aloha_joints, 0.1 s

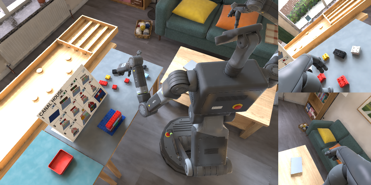R joints 100 47 -65 114 -106 101 -119, 453 -182 421, 0 0 -100, 100 0 0, 96, tips 15 -12 123, 21 106 124, 4 106 125, -13 107 122, -28 104 102. L joints 1 26 27 119 0 -101 41, 339 519 114, 0 0 -100, -43 -90 0, 43, tips 15 -18 124, 23 -76 125, 7 -76 125, -10 -40 66, -21 -39 60. Torso joints 313. Base. Camera -509 416 1207, 53 1 -85, -5 -100 -4
[0.020, 0.451, 0.470, 2.071, -0.006, -1.767, 0.717, 0.45, 0.015, -0.018, 0.124, 0.023, -0.076, 0.125, 0.007, -0.076, 0.125, -0.010, -0.040, 0.066, -0.021, -0.039, 0.060, 1.753, 0.819, -1.131, 1.985, -1.848, 1.758, -2.074, 1.00, 0.015, -0.012, 0.123, 0.021, 0.106, 0.124, 0.004, 0.106, 0.125, -0.013, 0.107, 0.122, -0.028, 0.104, 0.102, 0.313, 0.000, 0.000, 0.000]

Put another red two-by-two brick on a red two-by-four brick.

[0.002, 0.401, 0.423, 1.978, -0.056, -1.635, 0.756, 0.45, 0.015, -0.018, 0.124, 0.024, -0.076, 0.125, 0.007, -0.076, 0.125, -0.010, -0.040, 0.066, -0.021, -0.039, 0.060, 1.753, 0.819, -1.131, 1.985, -1.847, 1.758, -2.074, 1.00, 0.015, -0.012, 0.123, 0.021, 0.106, 0.124, 0.004, 0.106, 0.125, -0.013, 0.107, 0.122, -0.028, 0.104, 0.102, 0.313, 0.000, 0.000, 0.000]
